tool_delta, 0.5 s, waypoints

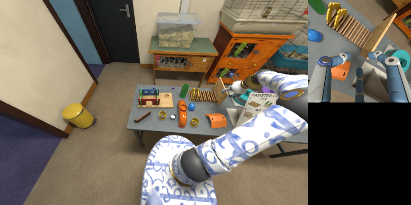R 540 569 499, 1 91 41, 100 -2 2, 48, tips 0 -32 147, 28 16 147, -28 16 147. Base. Camera 783, 0 81 58, 100 0 0

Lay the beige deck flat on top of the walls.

R486543525496503511501t500499500i500500500m500500500 B500500500
